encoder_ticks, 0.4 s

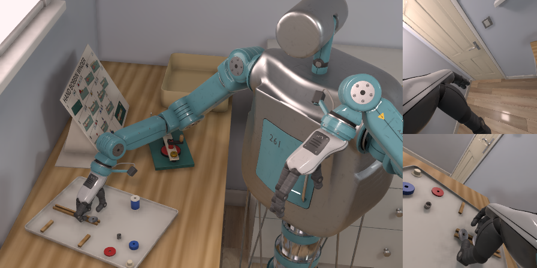R joints 15 39 -7 86 45 -54 -10, 502 -395 24, 1 1 -100, 98 19 1, 23, tips 17 21 107, 17 74 107, 6 44 75. L joints 106 56 -52 116 84 -111 54, 426 266 504, 0 0 -100, -100 0 0, 96, tips 15 12 123, 21 -106 124, 4 -106 125. Torso joints 344. Base. Camera 1133 766 1188, -56 -62 -55, -76 65 5
2217,2490,1966,3025,2565,1430,1938,23,17,21,107,17,74,107,6,44,75,3259,2680,1462,3365,2998,788,2663,96,15,12,123,21,-106,124,4,-106,125,344,0,0,2048

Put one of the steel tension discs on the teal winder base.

2213,2476,1957,3000,2559,1456,1926,23,17,22,107,17,73,108,6,44,75,3259,2681,1462,3365,2998,788,2663,96,15,12,123,21,-106,124,4,-106,125,344,0,0,2048
